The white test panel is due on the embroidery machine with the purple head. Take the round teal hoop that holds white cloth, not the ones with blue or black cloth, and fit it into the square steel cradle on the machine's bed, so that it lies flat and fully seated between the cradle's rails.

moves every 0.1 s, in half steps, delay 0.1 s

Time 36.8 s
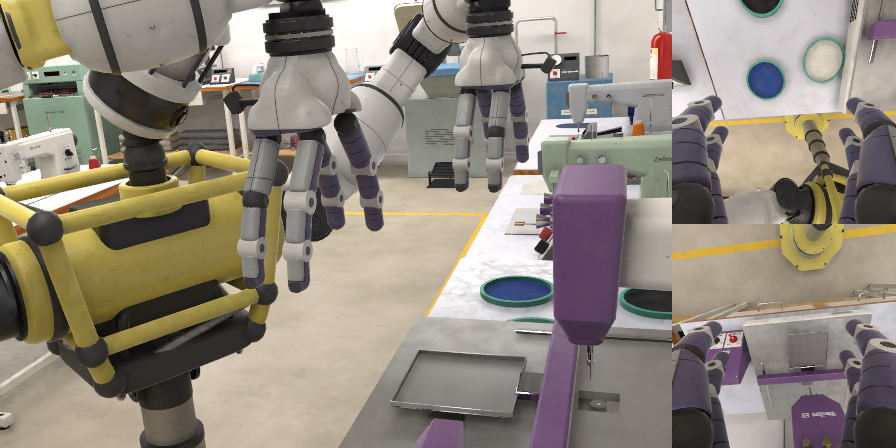C516 R487572487500600500542500591202t529383735i529616735m471616735r471384735e374511462 L566578605500600500458500409202t529617735i529383734m471383734r471617734e547528717

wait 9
L500502502t500499500i500501500m500501500r500499500
R496500500 L502516510500496500500t500488500i500512500m500512500r500488500
R492500498 L504532518498494500500i500512500m500512500r500488500
R484500498 L504540522498492500500t500490500i500511500m500511500r500489500
R478500498 L505542524498492500500t500494500i500511500m500511500r500489500
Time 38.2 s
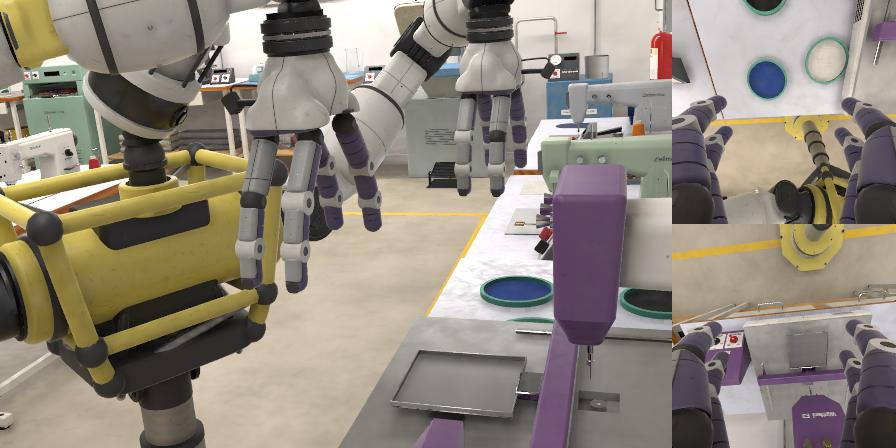C516 R486572487500600500542500591202t529383735i529616735m471616735r471384735e372511461 L566583608500600499461499408185t529605735i529395735m471395735r471605735e548534721

R470498495 L503540524500492502500t500495500i500511500m500511500r500489500
R466498495 L505540524500492502500t500494500i500511500m500511500r500489500
R464500495 L504540522500494500500t500493500i500511500m500511500r500489500
R460500493 L503540524502494500500t500492500i500511500m500511500r500489500e493522524
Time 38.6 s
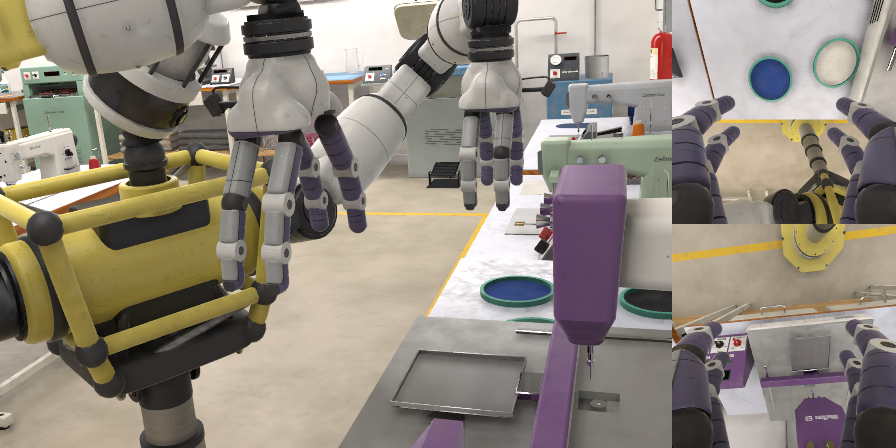C516 R479572486501600500542500591202t529383735i529616735m471616735r471384735e365511458 L567592613499600498468497405164t529598735i529408735m471408735r471592735e551544727

R458500493 L503540524502492500500t500492500i500511500m500511500r500489500e477504527
R456498493 L503538524500492500500t500492500i500511500m500511500r500489500e485516526
R458498495 L505538524500492498500t500491500i500511500m500511500r500489500e495528526
R460500495 L507542524500492500500t500491500i500512500m500512500r500488500e485518524
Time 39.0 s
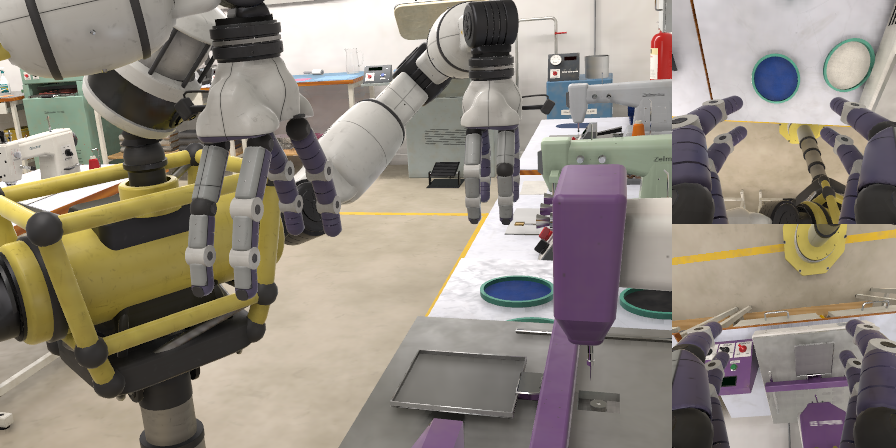C516 R470572484501600500542500591202t529383735i529616735m471616735r471384735e356510455 L568601618499600497473497404139t529587735i529422735m471422735r471578735e549550733

R460500493 L505540524500492500500t500491500i500512500m500512500r500488500e469500527
R462500493 L503538524502492498500t500490500i500512500m500512500r500488500e475504525
R470498495 L505538524502492498500t500490500i500512500m500512500r500488500e487518524
R478500498 L505542524500492500500t500490500i500512500m500512500r500488500e489526524
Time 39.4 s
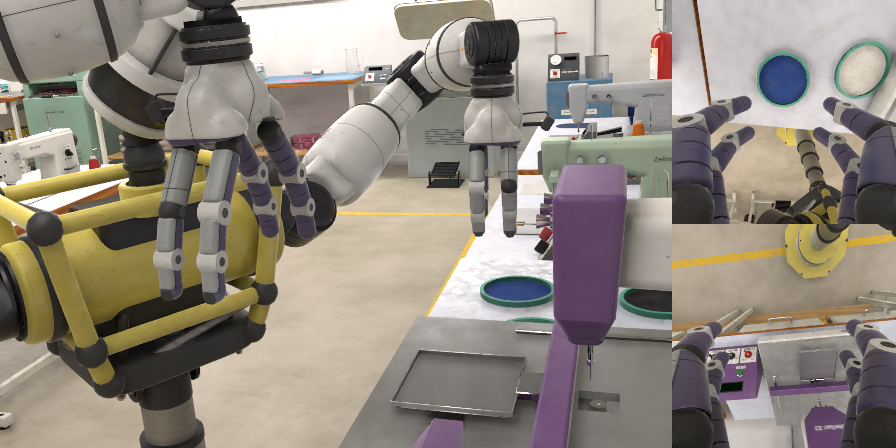C516 R461572483501600500542500591202t529383735i529616735m471616735r471384735e348511453 L569610623499600496479496402112t529574735i529437735m471437735r471563735e544553739

R484498498 L505540524500492500500t500489500i500512500m500512500r500488500
R488498498 L502534522500494498500t500489500i500512494m500512494r500488494
R496500498 L502520512t500488500i500512486m500512486r500488486
Lt500488499i500513477m500513477r500487477
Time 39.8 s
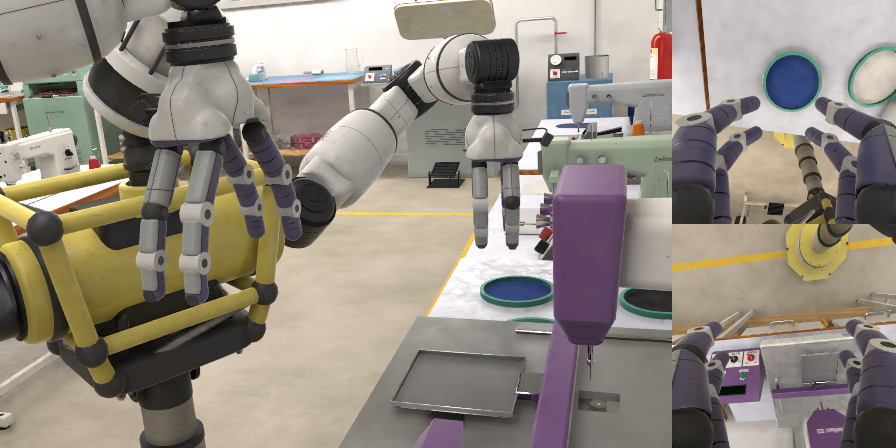C516 R458572483501600500542500591202t529383735i529616735m471616735r471384735e346511452 L570618628499600495484495401082t529560735i529453731m471453731r471547731e541557744

L500500500t500488494i500511483m500511483r500489483
Lt500488486i500510490m500510490r500490490
Lt500489483i500510498m500510498r500490498
R500498500 Lt500488482i500506499m500506499r500494499
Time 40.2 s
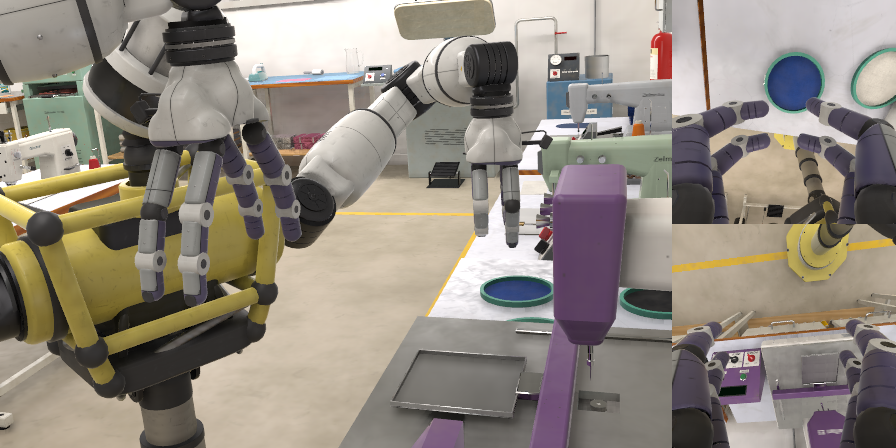C516 R458572483500600500542500591202t529383735i529616735m471616735r471384735e346511452 L570618628499600496484496401050t529543724i529468711m471468711r471532711e541557744

R500494500e502498496 Lt500490489i500505500m500505500r500495500e500494500
R500488500e504496492 Lt500492495i500504500m500504500r500496500e500490502
R500484500e504492490 L500502500t500493499e500488502
R498482500e504490492 Lt500493500e502488504
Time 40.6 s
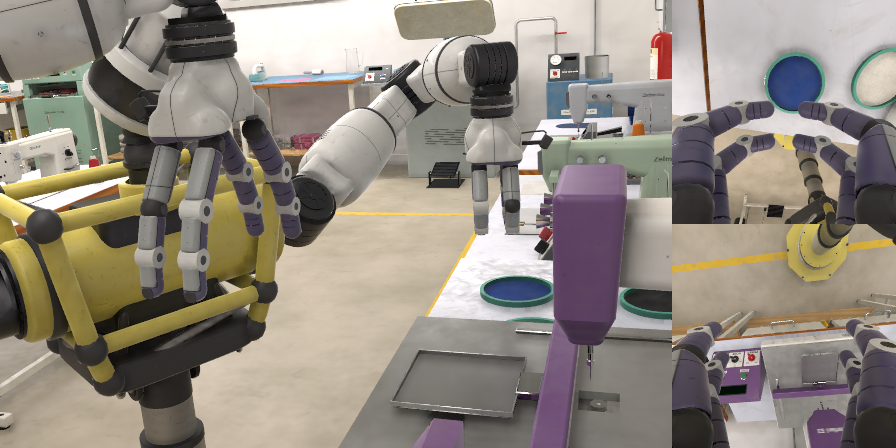C516 R458570483500600500542500591202t529383735i529616735m471616735r471384735e347510451 L570618628499600496484496401030t529530711i529475711m471475711r471525711e542555744

R498478500e504486492 Lt500497499i500503499m500503499r500497499e500484504
R500474500e504482494 Lt500497500i500501500m500501500r500499500e500480504
R500470502e504476494 Lt500499500i500503499m500503499r500497499e500476504
R500468500e506474494 Li500499500m500499500r500501500e500474506
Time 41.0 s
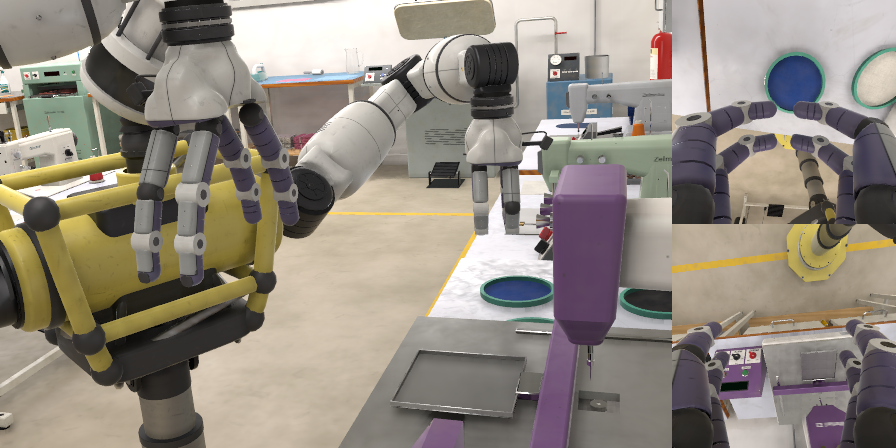C516 R458564483500600500542500591202t529383735i529616735m471616735r471384735e348506450 L570619628499600496484496401023t529525710i529477710m471477710r471523710e542551745

R502464500e506472494 Le498470506
R500462500e504468496 Le498468506
R500460500e504466496 Le498466504
R500458500e504466494 Le498464504
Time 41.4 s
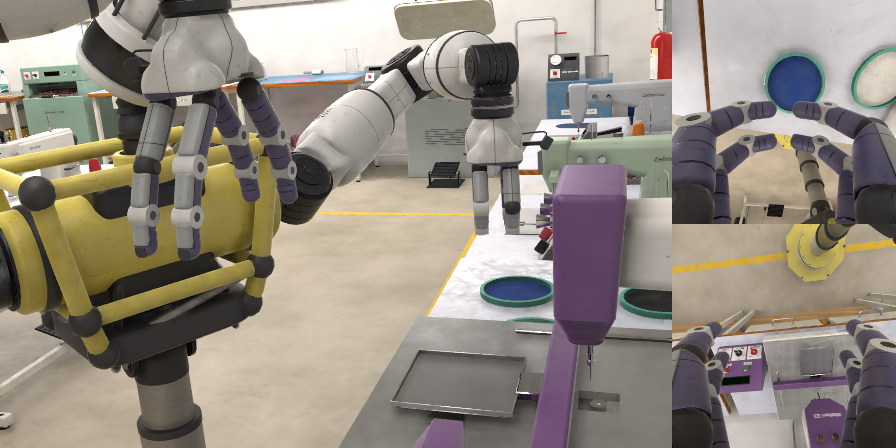C516 R458556483500600500542500591202t529383735i529616735m471616735r471384735e348499449 L570619628499600496484496401023t529525710i529476710m471476710r471524710e542544745

R500456500e506466494 Le498462504
R500456500e504464496 Le496462504
R500454500e504464496 Le496462504
R500456500e506464496 Le498462504
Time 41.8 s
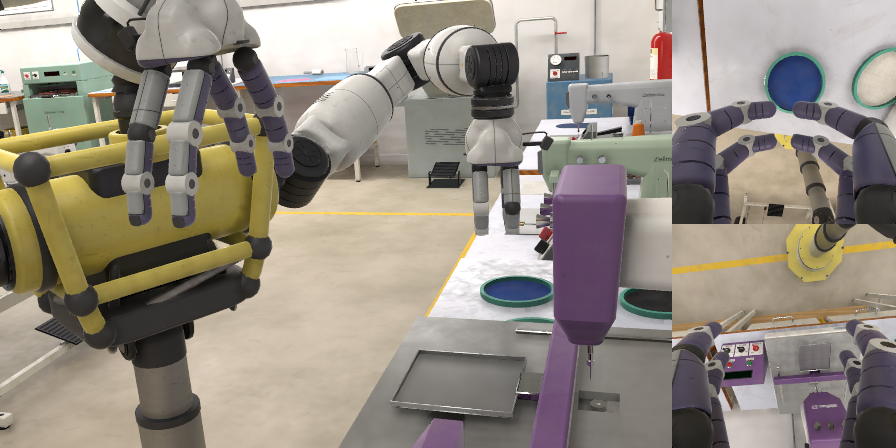C516 R458546483500600500542500591202t529383735i529616735m471616735r471384735e349491447 L570619628499600496484496401023t529525710i529476710m471476710r471524710e542536746

R502458498e506464496 Le498460502
R502458498e506464496 Le498460502
R500460500e504466494 Le500460502
R500460500e504464494 Le500458500
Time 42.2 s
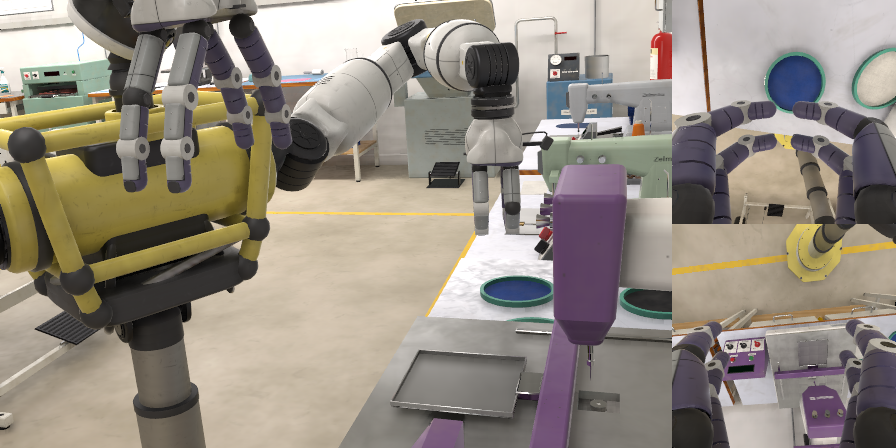C516 R458537483500600500542500591202t529383735i529616735m471616735r471384735e350484446 L570619628499600496484496401023t529525710i529476710m471476710r471524710e543528746

R498464500e502466494 Le500458500
R500468500e504470494 L500498500e500462500
R500470500e504474494 Le500468500
R500472500e504478496 Le500474500
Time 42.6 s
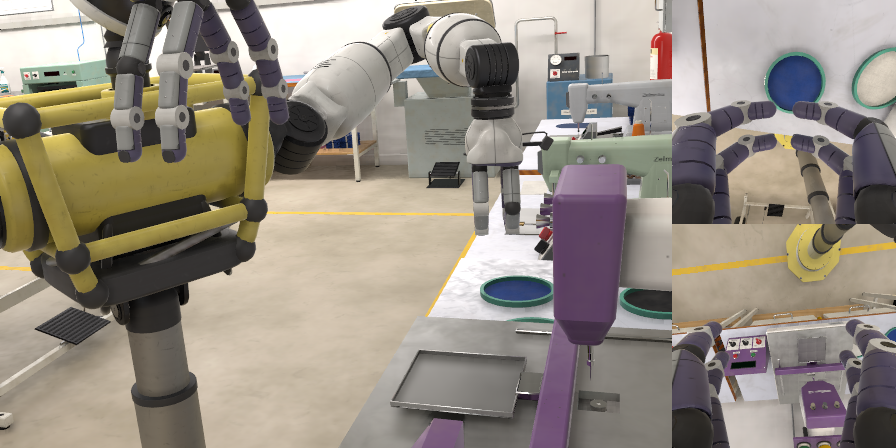C516 R458529483500600500542500591202t529383735i529616735m471616735r471384735e351477445 L570619628499600496484496401023t529525710i529476710m471476710r471524710e544520745

R500476500e504484496 Le500478500
R500480500e504488496 Le500482500
R500486500e504490496
R500490500e504496496 L500496500
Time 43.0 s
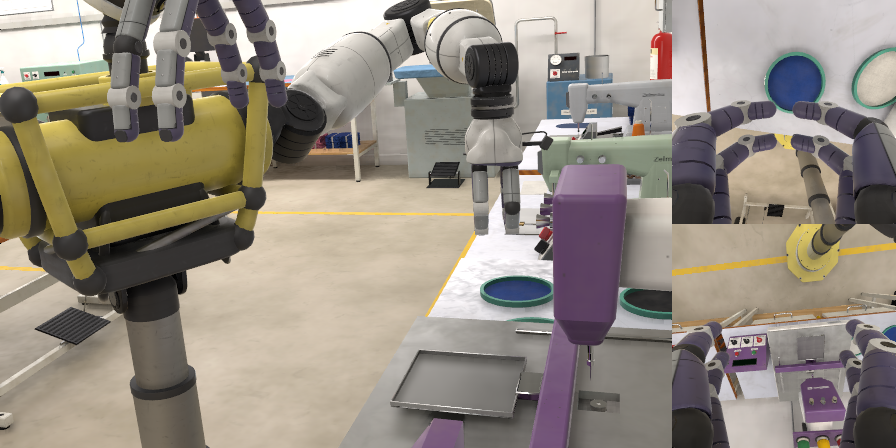C516 R458524483500600500542500591202t529383735i529616735m471616735r471384735e352474444 L570619628499600496484496401023t529525710i529476710m471476710r471524710e545516745

R500494500e504500496
Re504502498
L500500500
hold
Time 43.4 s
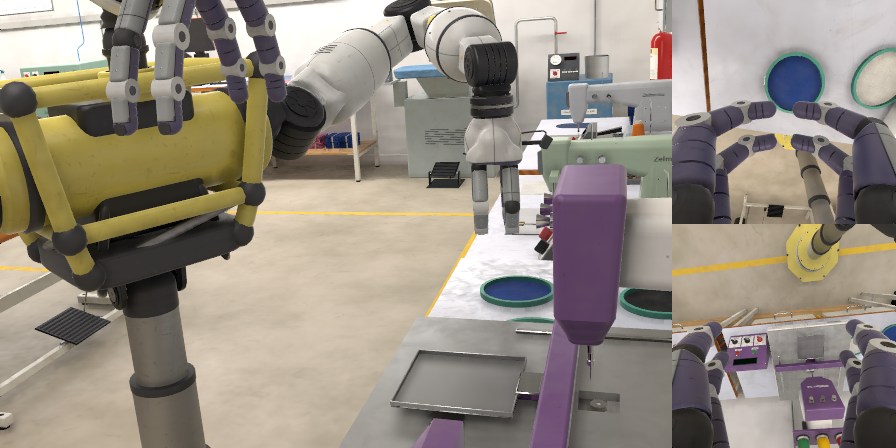C516 R458523483500600500542500591202t529383735i529616735m471616735r471384735e352474444 L570618628499600496484496401023t529525710i529476710m471476710r471524710e544516745

hold
L498504482500492500500
L497508462498484500500
L497512452498484500500
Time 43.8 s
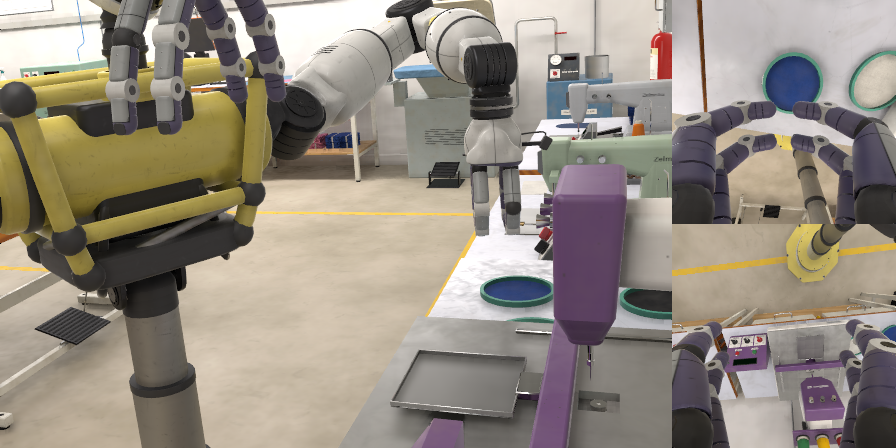C516 R458523483500600500542500591202t529383735i529616735m471616735r471384735e352474444 L570619624500600495490495401023t529525710i529476710m471476710r471524710e548518743

L497512452498484500500
L497512452496484500500
L497512452496484500500
L497512452496484500500
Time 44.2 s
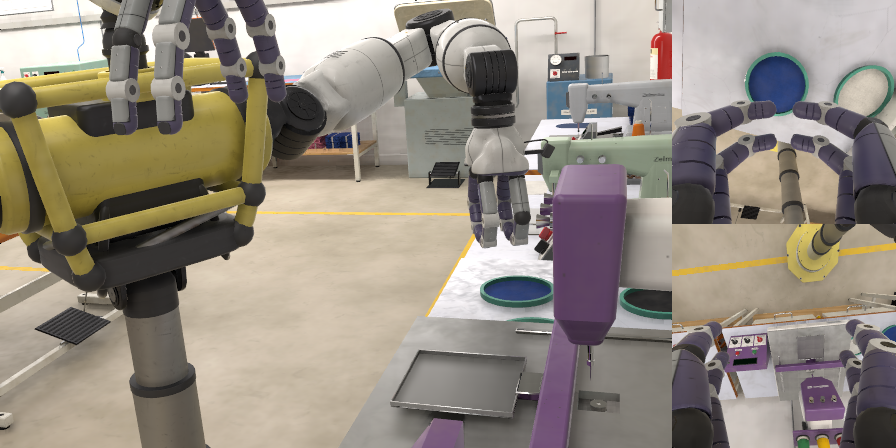C516 R458523483500600500542500591202t529383735i529616735m471616735r471384735e352474444 L569622614500600494503494400023t529525710i529476710m471476710r471524710e559528736

L495512452496484500500
L495514448496482500500
L495514446496482500500
L495516442496480500500
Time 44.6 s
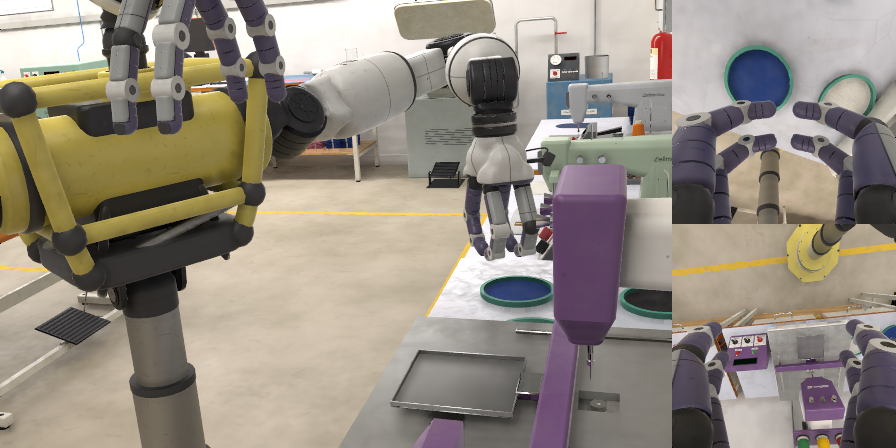C516 R458523483500600500542500591202t529383735i529616735m471616735r471384735e352474444 L568625603501600491517491402023t529525710i529476710m471476710r471524710e570544728

L495518440498480498500
L495522438498480498500e548626427
L494526432498476498500e544612413
L492528430498476498500e538602409
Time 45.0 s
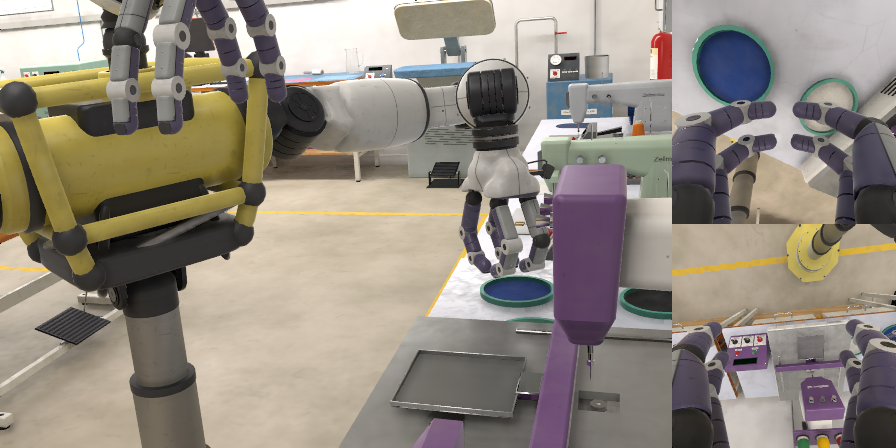C516 R458523483500600500541500591202t529383735i529616735m471616735r471384735e352474444 L567629589503599489534488407023t529525710i529476710m471476710r471524710e580570713

L493532436498480496500e528590419
L495532450498484496500
L495528464498488496500
L497524474498492498500
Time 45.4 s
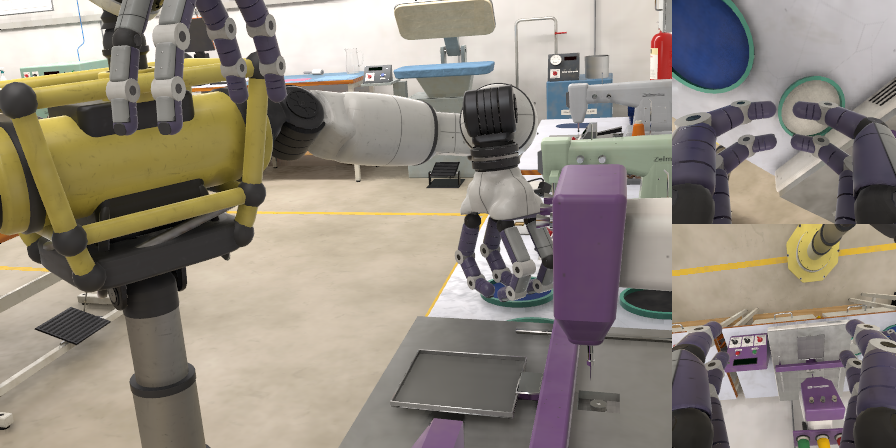C516 R458523483500600500542500591202t529383735i529616735m471616735r471384735e352474444 L566636578506599488546487412023t529525710i529476710m471476710r471524710e584585698

L500514488
hold
hold
hold
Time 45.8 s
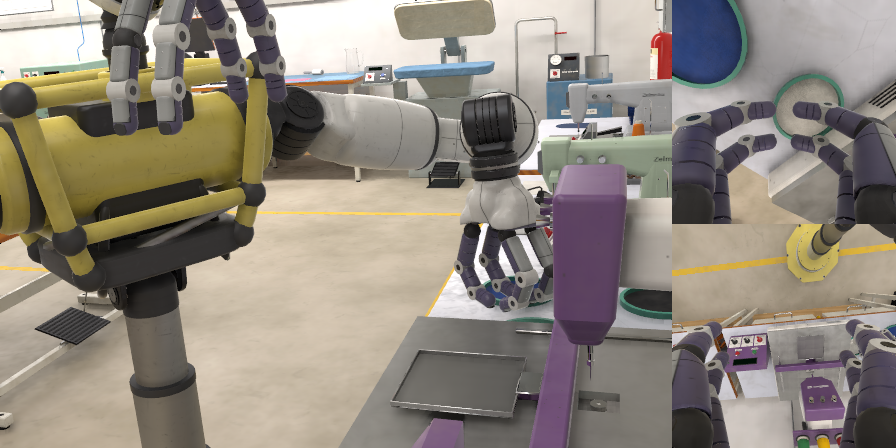C516 R458523483500600500542500591202t529383735i529616735m471616735r471384735e352474444 L566637576506599488548486413023t529525710i529476710m471476710r471524710e585587697

L498518502
L496538502
L496546502
L500542502
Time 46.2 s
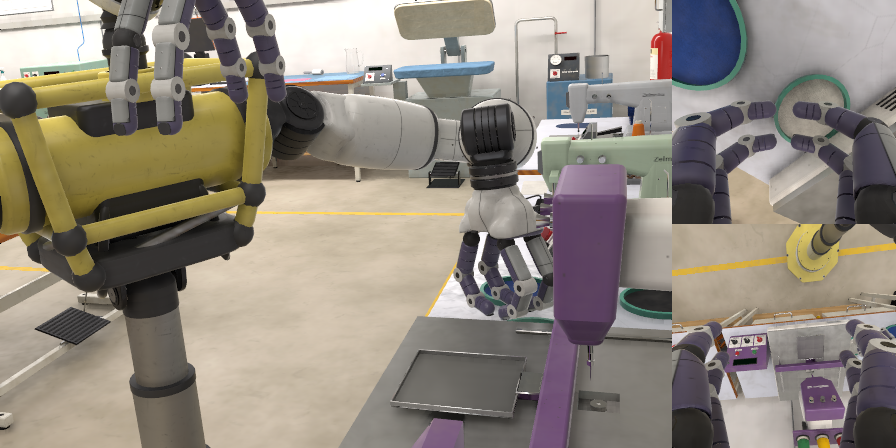C516 R458523483500600500542500591202t529383735i529616735m471616735r471384735e352474444 L565644576506599488547487413023t529525710i529476710m471476710r471524710e584588699

L500534502
L498524500
hold
L500502500
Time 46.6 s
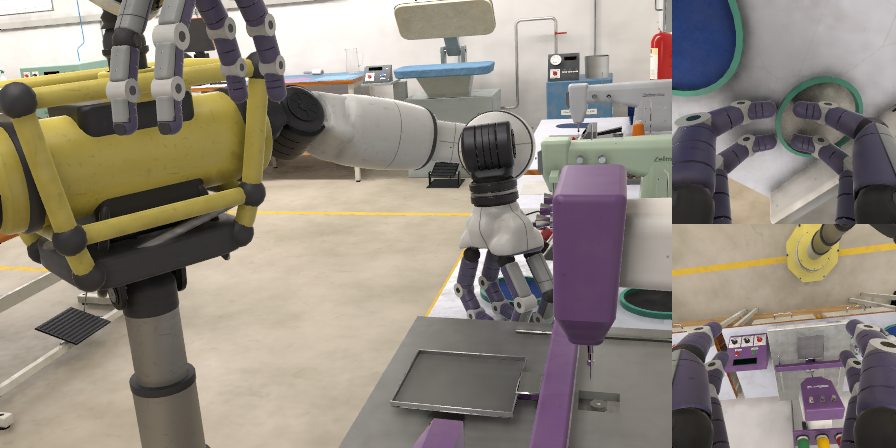C516 R458523483500600500542500591202t529383735i529616735m471616735r471384735e352474444 L565649577506599488547486413023t529525710i529476710m471476710r471524710e583589700

Lt500495500i500504501m500504501r500495500
hold
Lt500495500i500504500m500504500r500495500
Lt500497500i500505500m500505500r500495500
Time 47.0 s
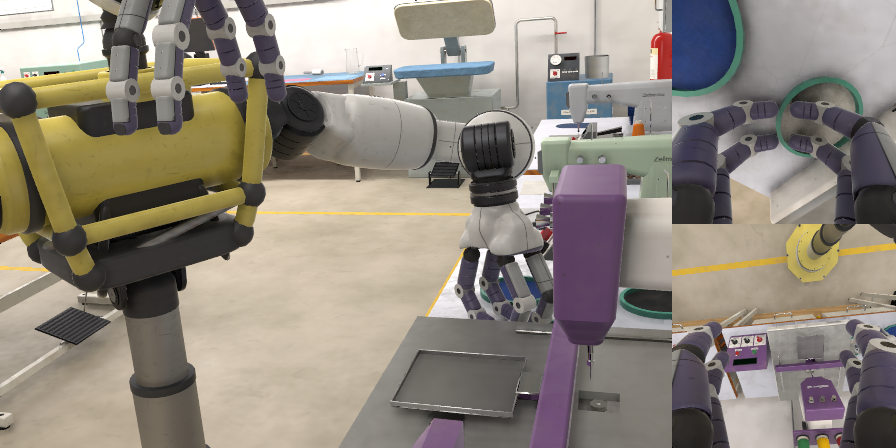C516 R458523483500600500542500591202t529383735i529616735m471616735r471384735e352474444 L566649577507599488547486413014t529520710i529480710m471480710r471519710e583588700

Lt500497500r500495500
Lt500497500i500504500m500504500r500495500
Lt500496500i500504500m500499500r500500501
Lt500496500i500500501r500501499
Lt500500499i500502499m500502499r500497498
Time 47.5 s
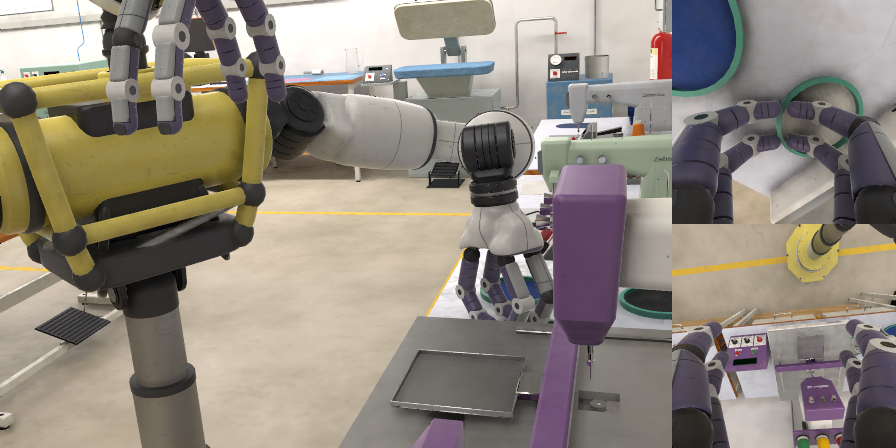C516 R458523483500600500542500591202t529383735i529616735m471616735r471384735e352474444 L566649577507599488547486413006t529516711i529484711m471483710r471516710e583588700

Lt500498497i500506496m500507497r500492496
Lt500496496i500510494m500510495r500489495
Lt500495497i500511494m500511495r500489495
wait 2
L500498506
L502494514
